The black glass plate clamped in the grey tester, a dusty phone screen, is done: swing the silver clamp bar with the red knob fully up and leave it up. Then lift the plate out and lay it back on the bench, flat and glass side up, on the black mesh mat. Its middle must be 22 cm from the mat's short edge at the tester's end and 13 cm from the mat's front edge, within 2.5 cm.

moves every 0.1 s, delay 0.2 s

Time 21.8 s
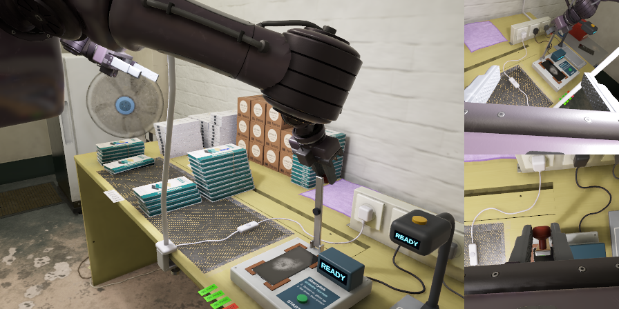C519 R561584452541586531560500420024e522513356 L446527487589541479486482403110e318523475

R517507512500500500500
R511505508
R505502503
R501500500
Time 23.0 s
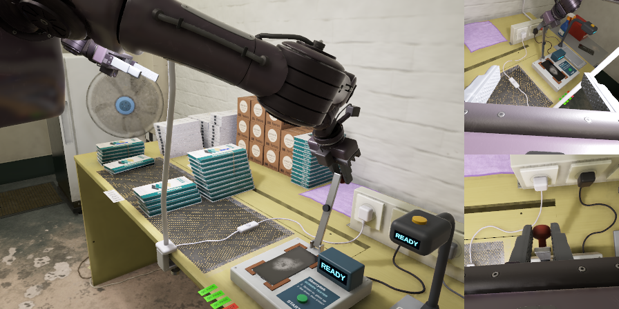C519 R570587459540587530560500420026e521515365 L446527486589541479486482403110e318523475

hold
R497498498500500500509
R490499493
R481502486500500499517
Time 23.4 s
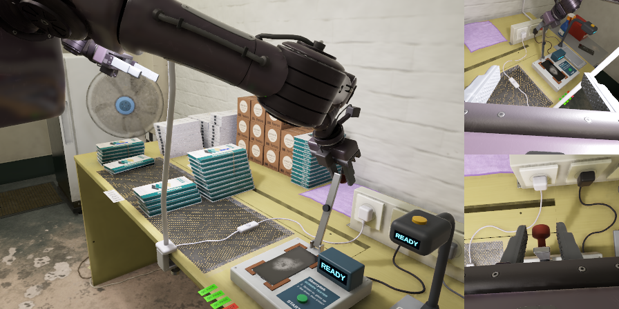C519 R570587459540587530560500420048e521515364 L446527486589541479486482403110e318523475

R472507478501500499500
R465513473501500499519
R463520472502500498500
R465525474502500497513
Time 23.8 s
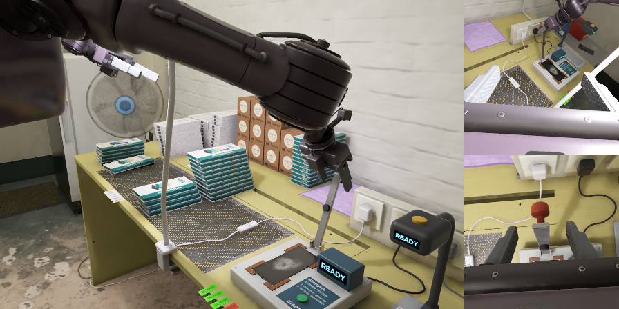C519 R559591450541586531560500420079e521514353 L446527486589541479486482403110e318523475

R467530476502500498500
R469533478502500498500
R472536480501500498500
R475538481501500498500e496508498
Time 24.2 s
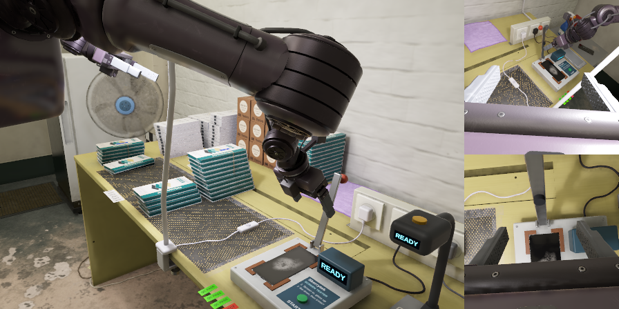C519 R546602440544584533560500420092e519514344 L446527486589541479486482403110e318523475

R480539485
R487536490501500499500
R491529494
R496519497
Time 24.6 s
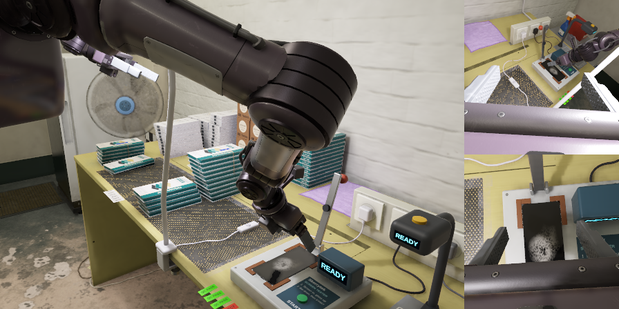C519 R536621433546582534560500420092e517519344 L446527486589541479486482403110e318523475

R499509499
hold
hold
R499502500500500500490
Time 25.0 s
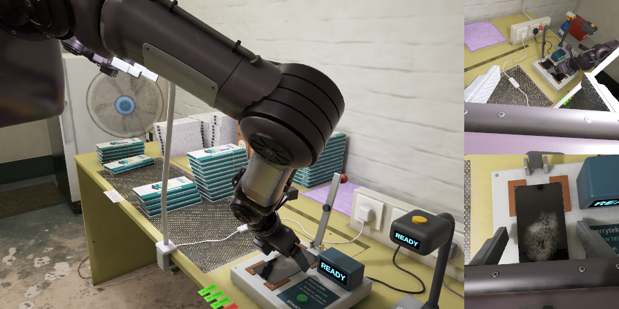C519 R535627432546582534560500420092e516522345 L446527486589541479486482403110e318523475

R499506500
R499506499
R499504499
hold
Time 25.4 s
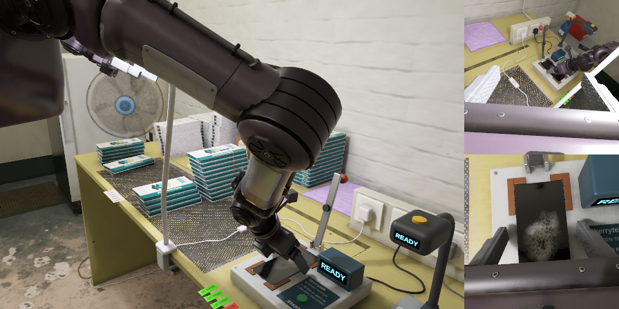C519 R535629432546582534560500420092e516523346 L446527486589541479486482403110e318523475

hold
R499500500500499499482
hold
R500500499500500500500
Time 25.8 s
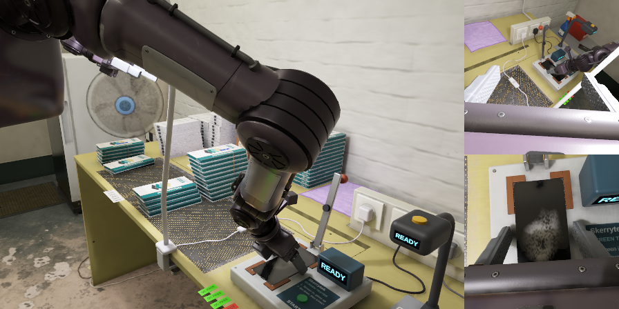C519 R535629432546582535561500421072e515523346 L446527486589541479486482403110e318523475

hold
R500500499500500500495
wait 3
R499490500
R499479500
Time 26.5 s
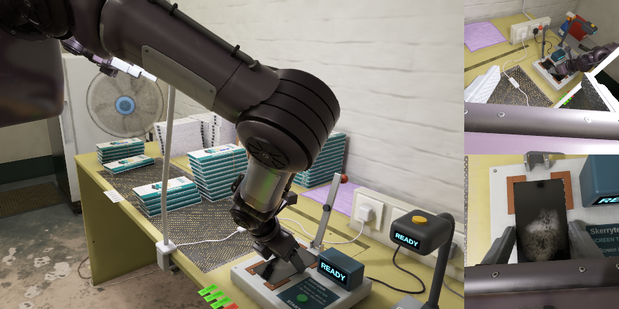C519 R535629432546582535561500421071e516523346 L446527486589541479486482403110e318523475

R499467501
R498460501500499500500
R494457507500495500500
R489460513500492500500
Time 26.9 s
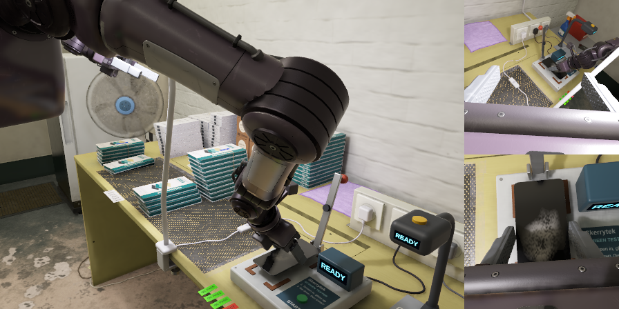C519 R535619432545582535561500421071e518516342 L446527486589541479486482403110e318523475

R484472521500488500500
R480485527500484500500
R477494531500483500500
R475498532500483500500
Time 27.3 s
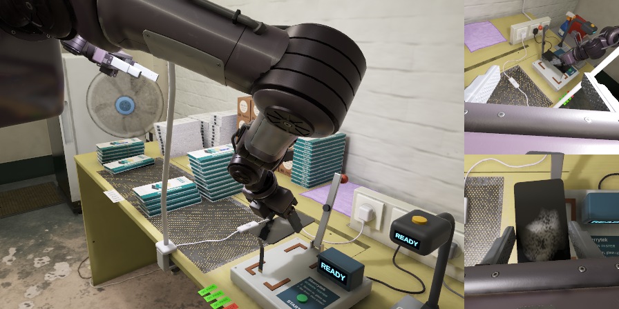C519 R528604441538582543574500433071e519513342 L446527486589541479486482403110e318523475

R473499533500483500500
R471499534501482500500
R470499534501482500500
R470500534501483500500
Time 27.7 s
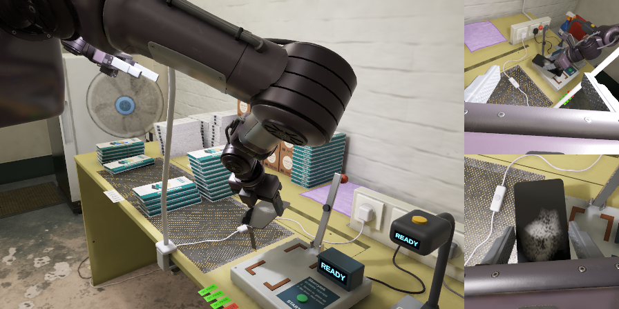C519 R516604456526582552590500455071e519519349 L446527486589541479486482403110e318523475

R470501534501483500500
R470502534502483499500
R470502533502483499500
R470502532503483500500
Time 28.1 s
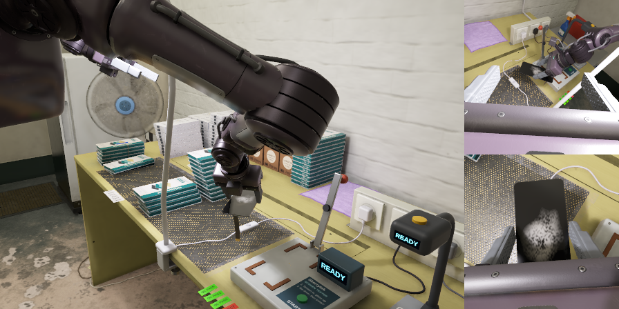C519 R505604470513581557597500478071e517525360 L446527486589541479486482403110e318523475

R469503533503483500500
R468504533503483500500
R468504534503483500500
R468505533503483501500
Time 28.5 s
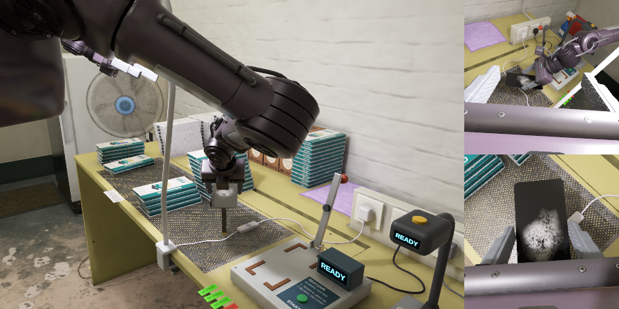C519 R489606487496578562600500507071e513529373 L446527486589541479486482403110e318523475

R468505534502483501500
R469505534502483500500
R471505534502484500500
R475506533501486500500
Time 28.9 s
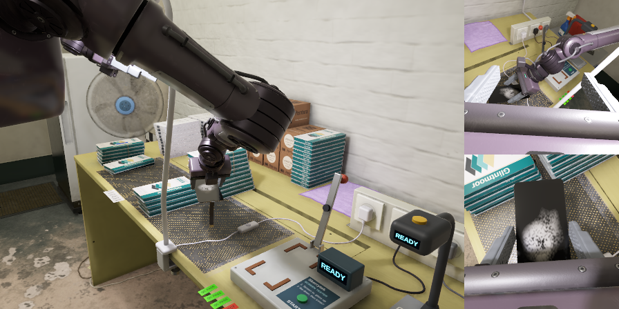C519 R477609501481576562595500530071e507531390 L446527487589541479486482403110e318523475

R482504527501490500500
R489503519500493500500
R496501509
R499498501500499500500
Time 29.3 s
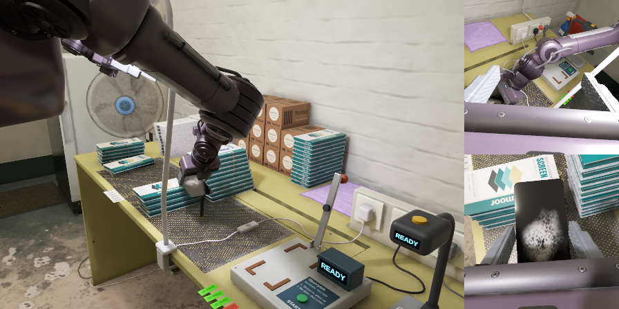C519 R467612514469575558588500548071e497530405 L446527487589541479486482403110e318523475

hold
R501499497
hold
hold
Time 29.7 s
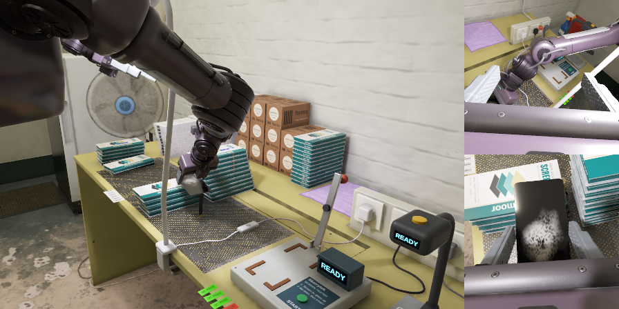C519 R466612516468576557587500550071e496529407 L446527486589541479486482403110e318523475

R500500498
hold
R501500498
hold
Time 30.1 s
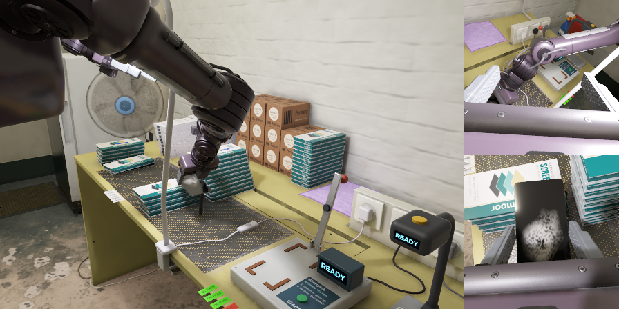C519 R466612516468576557587500550071e496529406 L446527487589541479486482403110e318523475

R500499498
hold
R502499494
R506501487
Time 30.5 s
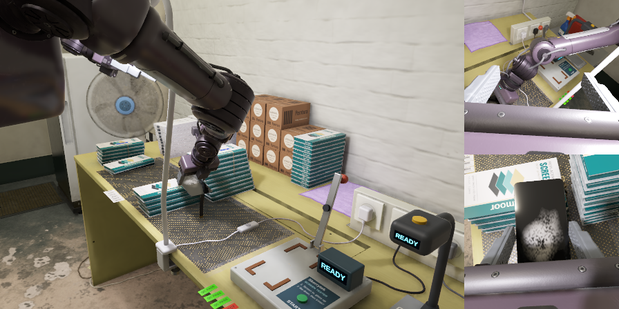C519 R467612516468576557587500549071e496529406 L446527487589541479486482403110e318523475

R511506480
R515514474499500500500
R514524473497500499500
R511531477495500497500
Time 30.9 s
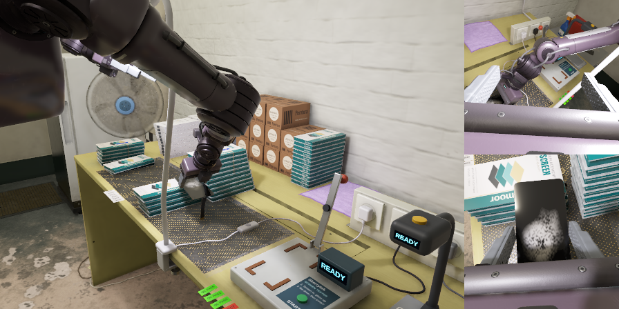C519 R470615510468576557587500549071e500531400 L446527487589541479486482403110e318523475

R509533484495500496500
R505532489496500497500
R503527492497500499500
R502522494
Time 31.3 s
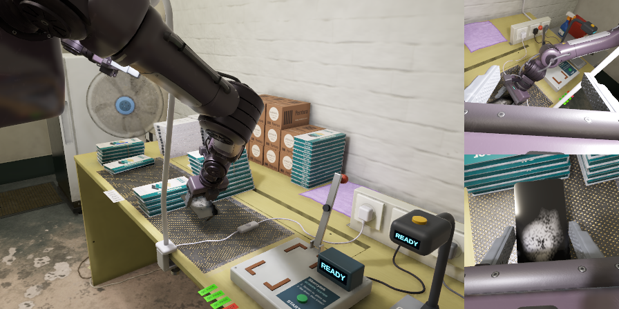C519 R475630501471581551587500550071e497534401 L446527487589541479486482403110e318523475

R502516496
R501510497
R500505498
hold
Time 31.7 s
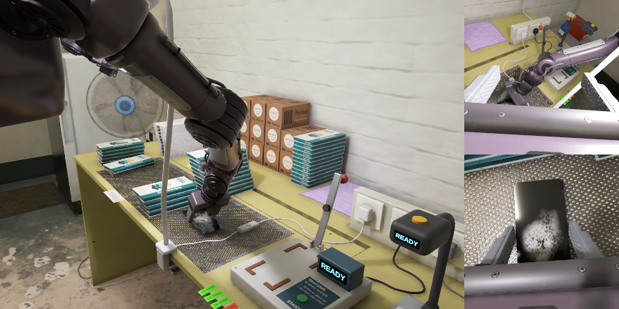C519 R476638500471582550587500550071e492536404 L446527487589541479486482403110e318523475

hold
R500500499
hold
hold
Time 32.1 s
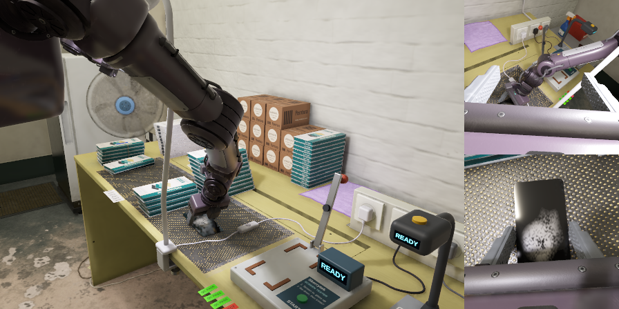C519 R476639499471582550587500549071e491536404 L446527486589541479486482403110e318523475

R500499499
hold
hold
hold
R500499498500500500515
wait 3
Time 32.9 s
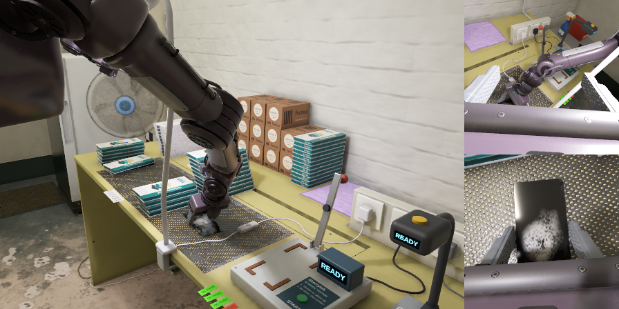C519 R476639500472582550587500549084e491536404 L446527487589541479486482403110e318523475

hold
hold
R500496498
R501488497
R503478494
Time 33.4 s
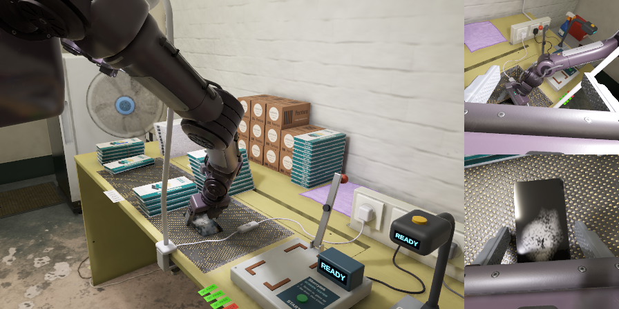C519 R476639499471582550587500549086e492536404 L446527487589541479486482403110e318523475

R505468488
R508461484
R511460481
R510465481
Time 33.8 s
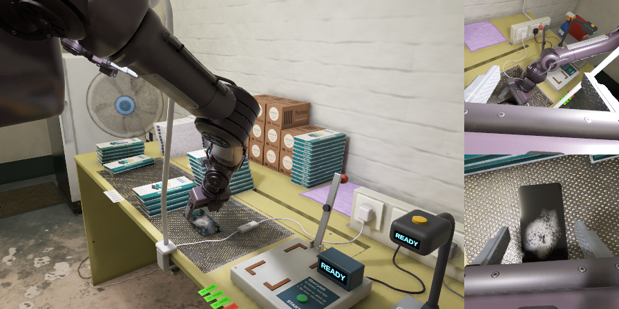C519 R478628496472582550587500549086e504531394 L446527487589541479486482403110e318523475

R507475484
R504485489
R502493495
hold
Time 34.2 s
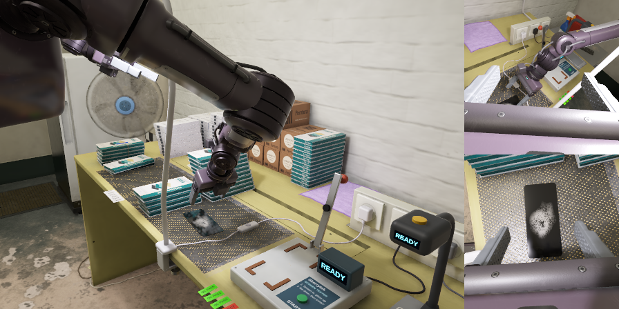C519 R482615489472582550587500549086e512526385 L446527486589541479486482403110e318523475

hold
hold
hold
R499499499
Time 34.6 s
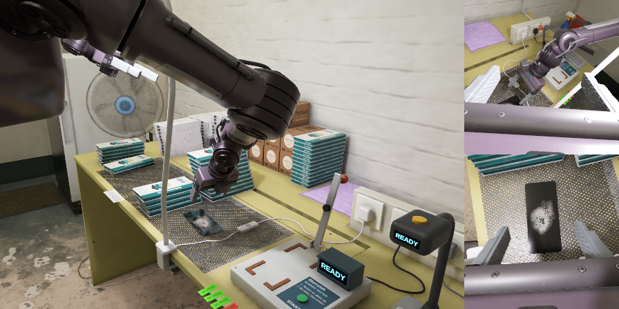C519 R482614489471582550587500549086e512526385 L446527487589541479486482403110e318523475

hold
hold
hold
hold
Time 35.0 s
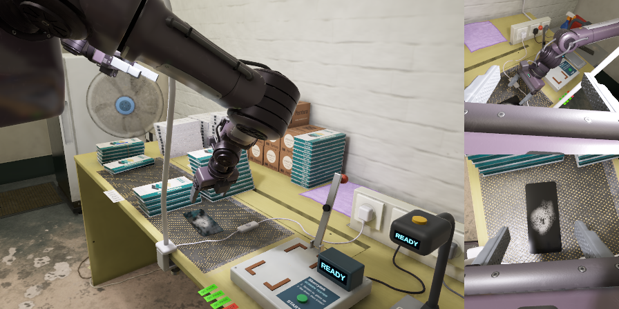C519 R482614489471582550587500549086e512526385 L446527486589541479486482403110e318523475

hold
hold
hold
hold
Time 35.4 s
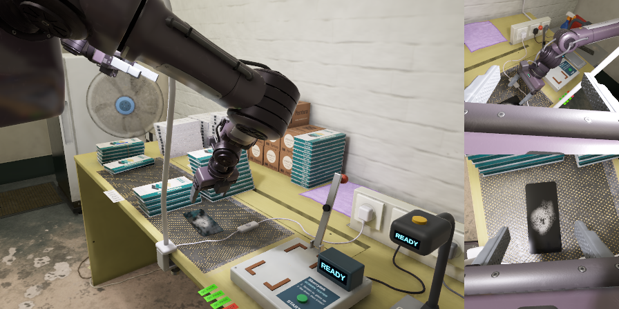C519 R482614489471582550587500549086e512526385 L446527487589541479486482403110e318523475

done
